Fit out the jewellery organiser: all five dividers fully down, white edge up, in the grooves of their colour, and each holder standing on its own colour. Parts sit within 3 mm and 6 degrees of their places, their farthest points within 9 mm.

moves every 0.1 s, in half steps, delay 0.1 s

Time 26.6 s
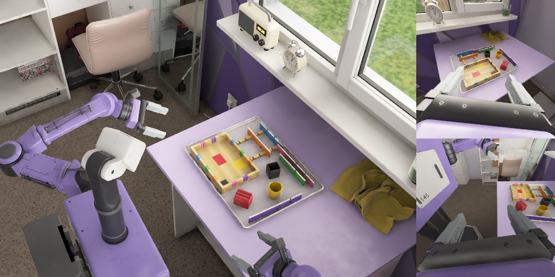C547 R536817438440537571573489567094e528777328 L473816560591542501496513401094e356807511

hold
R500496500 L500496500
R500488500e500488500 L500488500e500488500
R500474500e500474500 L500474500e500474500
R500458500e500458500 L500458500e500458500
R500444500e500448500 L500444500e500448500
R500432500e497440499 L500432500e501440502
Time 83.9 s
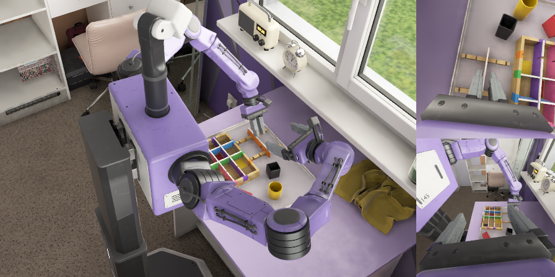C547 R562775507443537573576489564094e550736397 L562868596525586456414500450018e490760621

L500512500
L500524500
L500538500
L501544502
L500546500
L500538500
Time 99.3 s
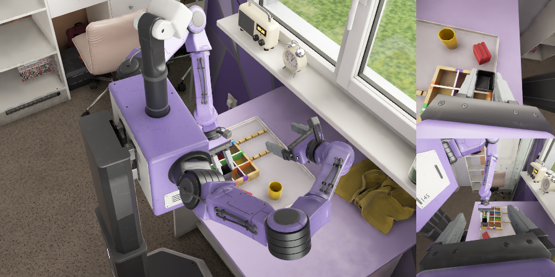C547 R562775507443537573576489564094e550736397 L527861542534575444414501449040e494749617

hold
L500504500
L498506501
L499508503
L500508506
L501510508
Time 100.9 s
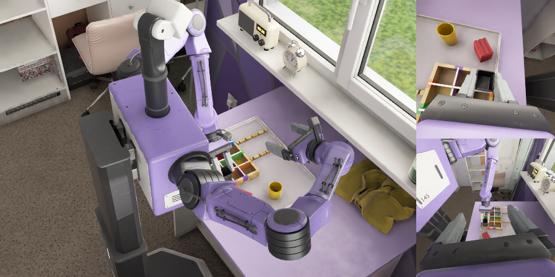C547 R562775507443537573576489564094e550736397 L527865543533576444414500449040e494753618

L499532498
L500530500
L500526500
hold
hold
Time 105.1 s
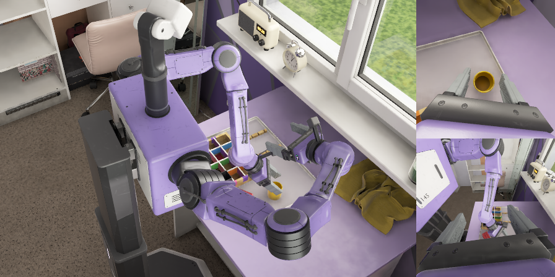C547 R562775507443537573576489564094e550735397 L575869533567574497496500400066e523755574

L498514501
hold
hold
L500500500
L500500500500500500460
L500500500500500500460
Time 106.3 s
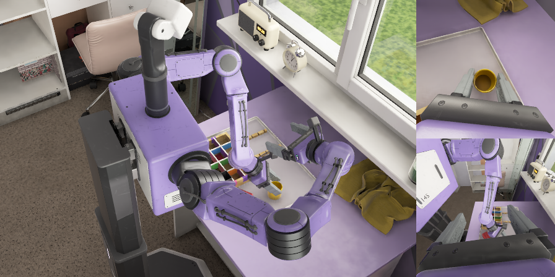C547 R562775507443537573576489564094e550736397 L574871533567574498496500400050e523757573

L491416510
L478412527497500499500e474418535
L458426549495500498500e467428550
L441448571494500496500
L429472586494500496500
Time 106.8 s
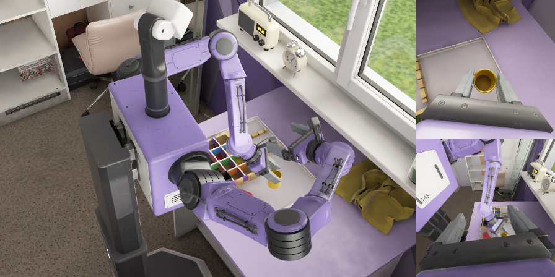C547 R562775506443537573576489564094e550736397 L572856537567574497496499400050e520743579

L423486592492500496500
L420496595492500496500
L418498596492500495500e437500600
L421504593492500495500
L427508584492500496500
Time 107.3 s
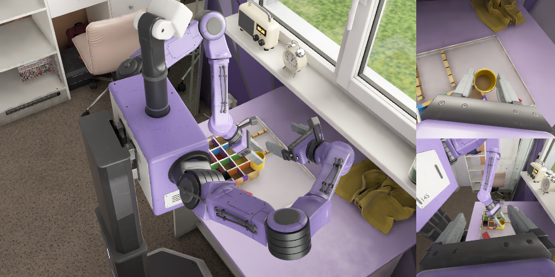C547 R562775507443537573576489564094e550736397 L557853555569572493496494400050e509739598

L439516571495498498500
L452526556495500498500
L467532538
L482536521e492534518
L491532510
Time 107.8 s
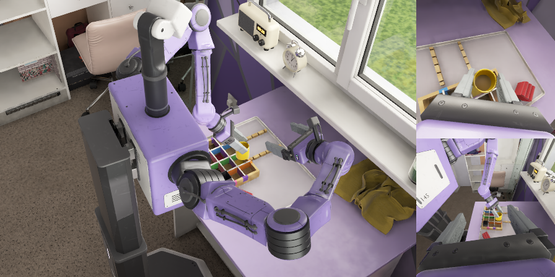C547 R562775507443537573576489564094e550735397 L545856569571570490496490401050e497743613

hold
hold
L500502500
hold
hold
L501500502
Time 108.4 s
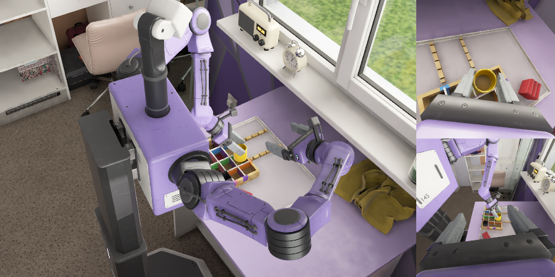C547 R562775507443537573576489564094e550736397 L543860570571569490496490401050e498747613

hold
L501504502
L501506502
L499508503
L497508503
L495510504
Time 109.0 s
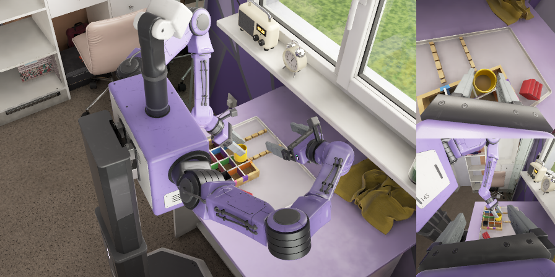C547 R562775507443537573576489564094e550736397 L544861571571569490496490401050e498748613

L492510503
L494510500
L495510498
L497512499
L498512501
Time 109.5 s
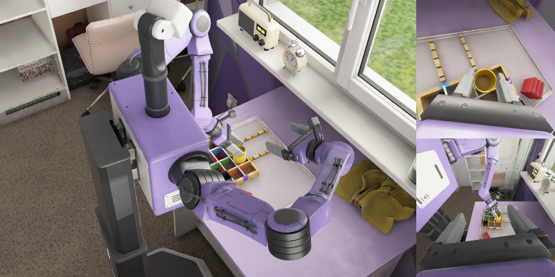C547 R562775506443537573576489564094e550736397 L543863571571569489495490401050e498750614

hold
hold
hold
hold
L501504502505498502500
L502508499508498505500
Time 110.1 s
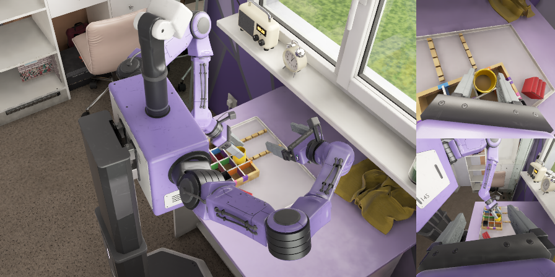C547 R562775506443537573576489564094e550736397 L543864571571569489495490401050e498751614

L503514497514500508500
L504518494517500511500
L504522494516500509500
L504526494
L501526497
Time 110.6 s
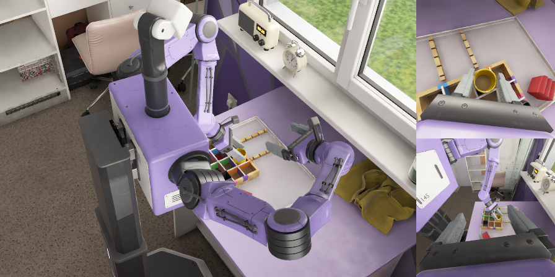C547 R562775507443537573576489564094e550736397 L543868570567574497496499400050e504751608

L499522498
L500514500
hold
hold
hold
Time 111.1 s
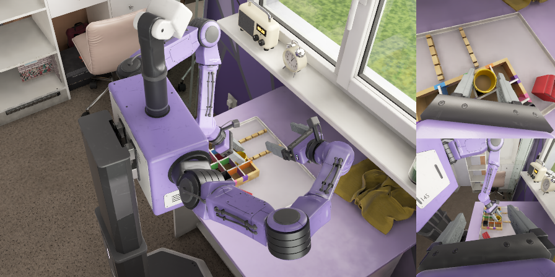C547 R562775507443537573576489564094e550735397 L544871570567574498497500400050e506754607

hold
L500502500500500500510
hold
hold
hold
L499492498
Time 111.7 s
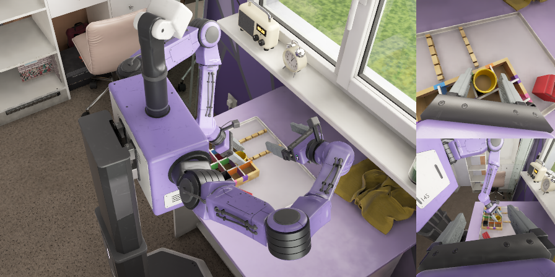C547 R562775507443537573576489564094e550736397 L544871570567574498497500400060e506754607

L499478498e500476496
L499458492500502500500
L501436478501506502500
L500432449501514502500
L502444414501524502500e517450460
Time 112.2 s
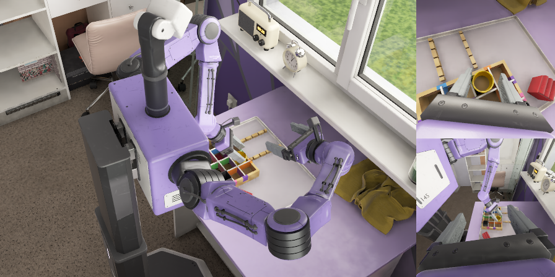C547 R562775507443537573576489564094e550735397 L544866568567574497496500400060e506749606

L502466384501530502500e536474442
L503484369501534502500e546488434
L503496363500536504500e548502427
L502502361500538504500e546510421
L500512368499536503500e543514427
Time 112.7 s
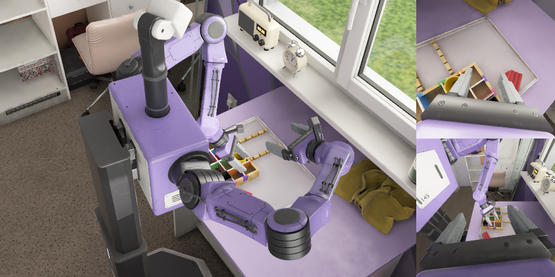C547 R562775507443537573576489564094e550735397 L544858547564575485476501403060e512743595

L499522381501532502500
L499534411501524502500
L499540445
L499534473498508501500
L499522492
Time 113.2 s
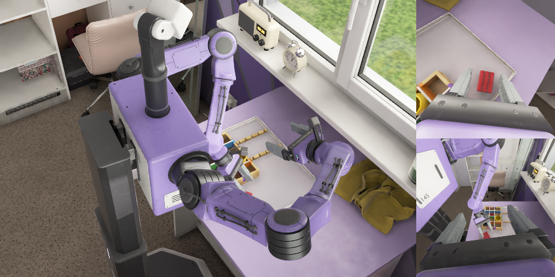C547 R562775506443537573576489564094e550735397 L545863525558577473457501410060e520748582

hold
L498502501500500500500
L500500500
hold
L500502500
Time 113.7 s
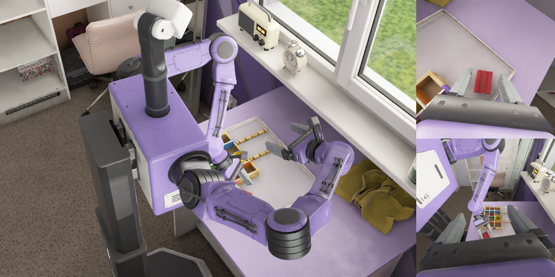C547 R562775507443537573576489564094e550736397 L544866524558577471456500410060e520751582

L500512500
L498526501
L500536500
L500538500
L498528501
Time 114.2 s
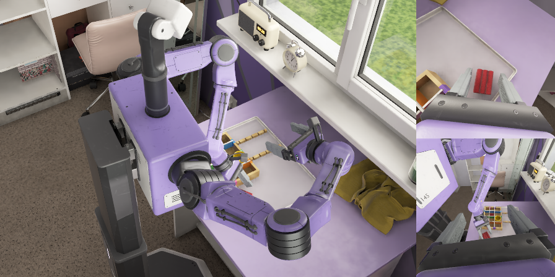C547 R562775507443537573576489564094e550736397 L544869524558577471456500410060e521755581

hold
hold
L501500502
L501500502500500500460
L501500502500500500460
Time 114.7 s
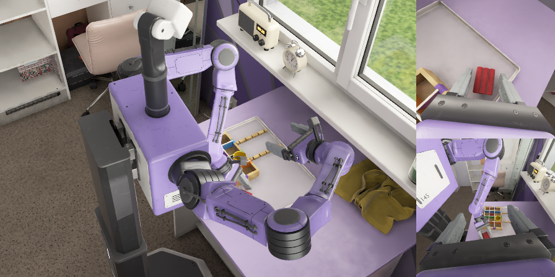C547 R562775507443537573576489564094e550736397 L544873524558577471456500410060e521758581

L500500500500500500460
L500500500500500500490
L500498500500500500490
L500484500500500500490
L500466500e497464499
L501436502e492436501
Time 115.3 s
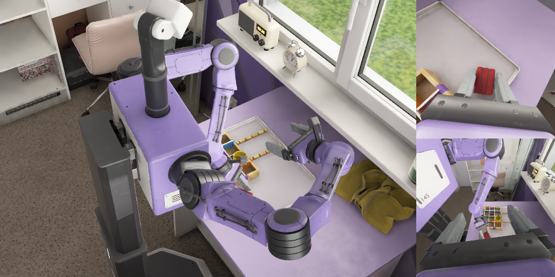C547 R562775507443537573576489564094e550736397 L544871524558577472456500410043e521758582

L496414508500504500500e481412511
L488406530497510499500
L478414557495520498500
L468440586491528499500
L458464607489536500500
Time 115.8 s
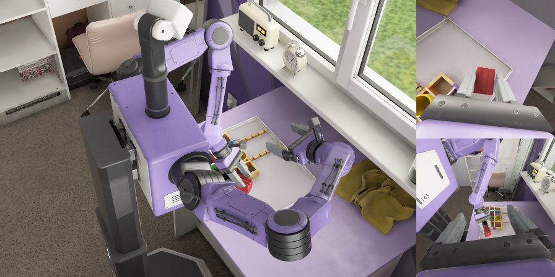C547 R562775506443537573576489564094e550736397 L543855530556576467450499413043e516742587

L452484618487540500500
L448494619487540500500e311540676
L450500612488538502500e283572657
L452504607490534502500e259602627
L454508606492532503500e268618583
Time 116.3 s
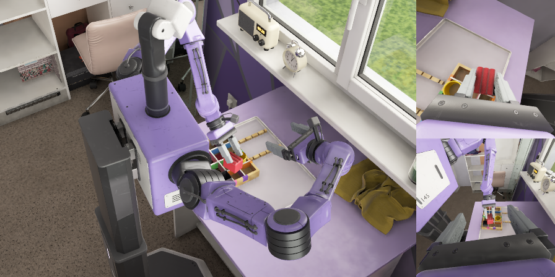C547 R562775507443537573576489564094e550736397 L534851551544572446429492430043e485744621

L454512613494534502500
L455514608492532503500
L461520591492528503500
L472528563494520502500
L484536538496512501500
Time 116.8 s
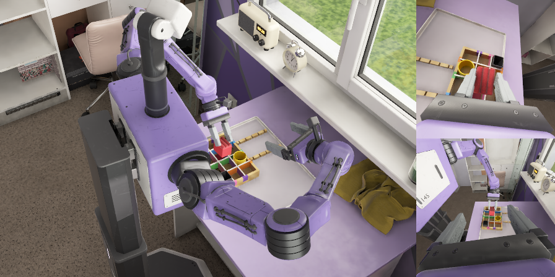C547 R562775507443537573576489564094e550736397 L525854572531569435416488447043e448762631

L494536517
L496526508
hold
L500504500
hold
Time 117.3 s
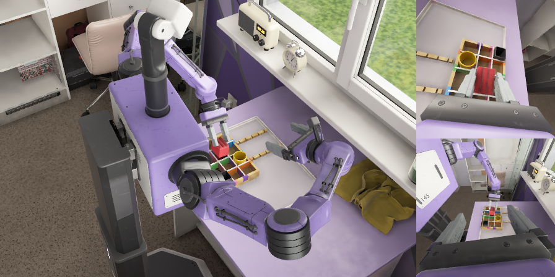C547 R562775507443537573576489564094e550736397 L524859575528569433414487451043e449765631

hold
L500504500
L498506501
L499510503
L500510506
L503510508
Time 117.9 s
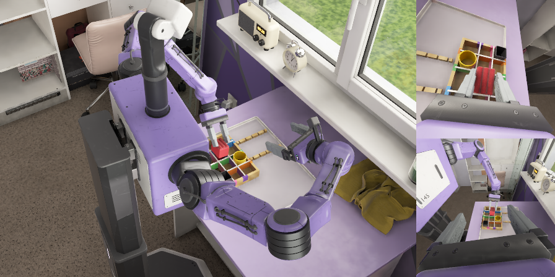C547 R562775507443537573576489564094e550736397 L524860575528569433414487451043e450766631

L503510508
L501510504
L501510502
hold
hold
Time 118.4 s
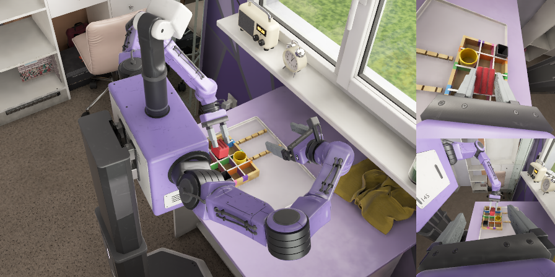C547 R562775506443537573576489564094e550736397 L524862576528569433414486451043e451766631

hold
hold
L500504500504500499500
L499506498509500497500
L498512494517502494500
L497516491523502492500
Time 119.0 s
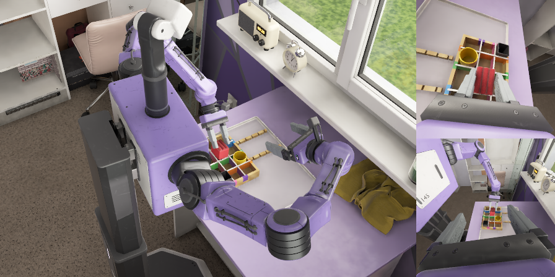C547 R562775507443537573576489564094e550736397 L524863576528570435414488450043e451766631

L496518489523500492500
L497520491519500493500
L497526492
L499530496508500497500
L499528498
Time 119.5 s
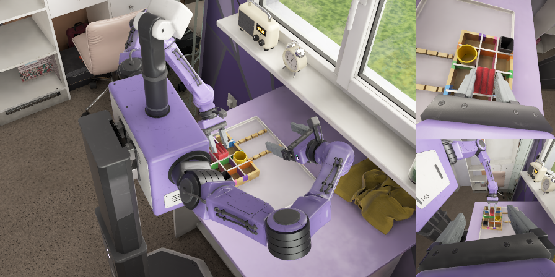C547 R562775507443537573576489564094e550736397 L523868574531577444414499450043e455764631

L500522500
L500514500
hold
hold
L500502500500500500500
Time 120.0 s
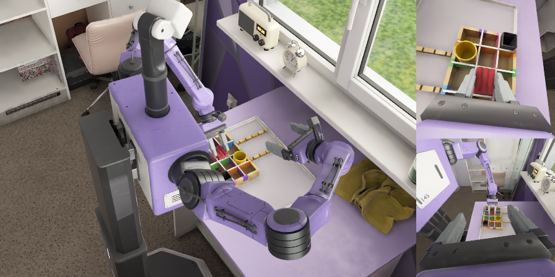C547 R562775507443537573576489564094e550736397 L523871574532577445414500450043e457766631

hold
hold
hold
L500502500500500500510
L500502500500500500509
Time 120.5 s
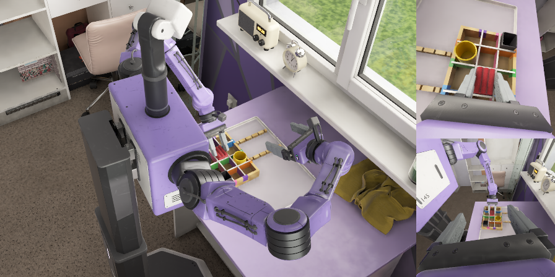C547 R562775507443537573576489564094e550736397 L523871574532577445414500450045e457766631

hold
L500500500
L500494500e494500500
L500484500e485496501
L497466503500500500540e475482503
L493444511500500500540
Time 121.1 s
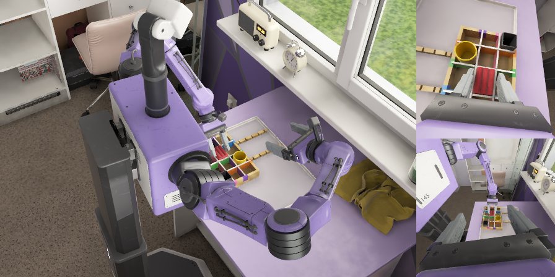C547 R562775507443537573576489564094e550736397 L523871574532577445414500450052e456766631

L484428525500500500535
L473420544
L466422557
L461430563
L464444558
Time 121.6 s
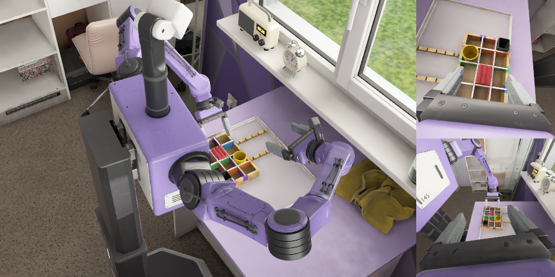C547 R562775507443537573576489564094e550736397 L520857580532577445414500449094e440761630

L471460543e406554464
L482476528e446534475
L491488516
hold
hold
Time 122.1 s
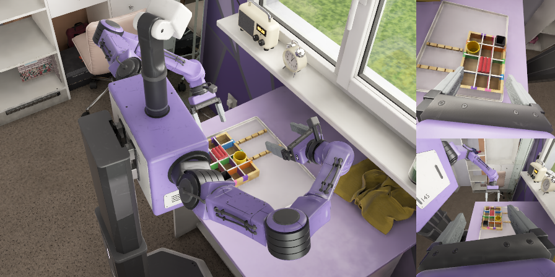C547 R562775507443537573576489564094e550736397 L515849589532577445414500450094e421770624

hold
hold
L506502487500500500460
L514508469500500500460
L528516443500500500460
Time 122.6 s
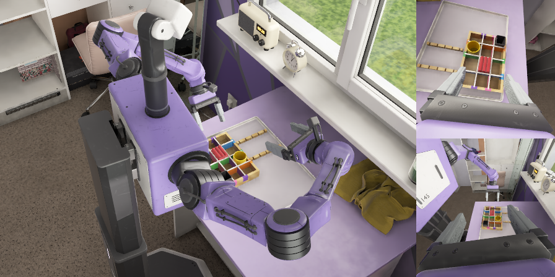C547 R562775507443537573576489564094e550736397 L515849588532577445414500450071e421770624

L538522422500500500460
L547526408500500500460
L550528399500500500483
L551530394
L551530394
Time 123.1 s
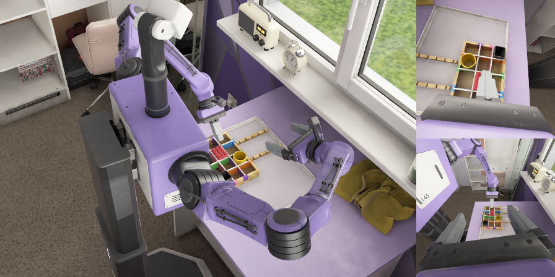C547 R562775507443537573576489564094e550736397 L523854572532577445413500450000e444759631

L545532402
L541536415499498498500
L530544436
L520550456
L511554477
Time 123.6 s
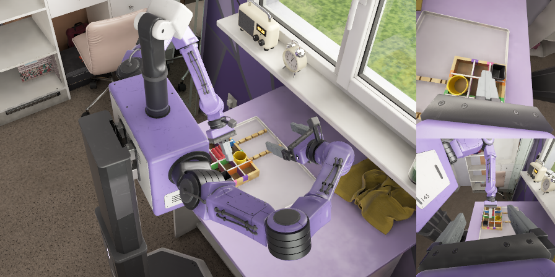C547 R562775507443537573576489564094e550736397 L531861555532577445414500449000e477753626

L505552490
L501544497
L501534502
L500526500
L500522500
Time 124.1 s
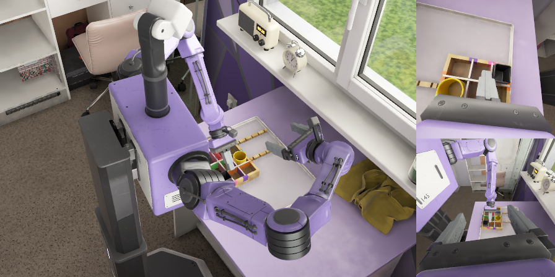C547 R562775507443537573576489564094e550736397 L532871553533577445414500449000e484761624

L500514500
L499512503500500500500
hold
hold
hold
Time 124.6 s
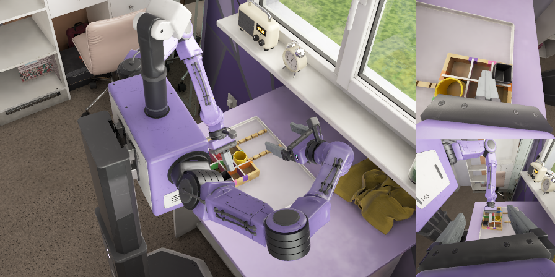C547 R562775506443537573576489564094e550736397 L532872553533576444414501449000e483763624

hold
L500500500
L501484502
L499456503
L495426508500500500540
L484418531500500500540e426450525
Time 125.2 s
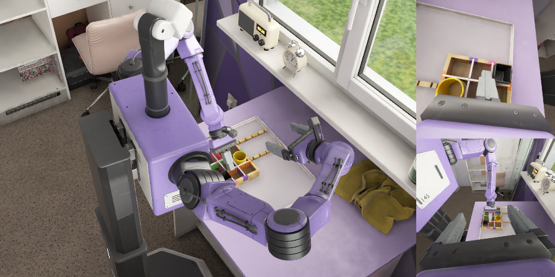C547 R562775507443537573576489564094e550736397 L532870553533577445414500449000e483761624

L470426558500500500540e368476542
L458444584500500500540e330506543
L450458601500502500540e317524529
L446466607501502502525e314536511
L446470607
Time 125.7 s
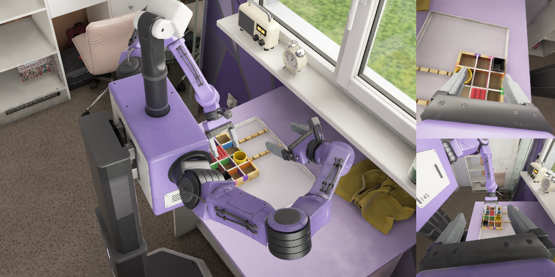C547 R562775507443537573576489564094e550735397 L527856565533577445414501449080e459755631

L448470602
L450472595
L460480577
L469486556
L482494532
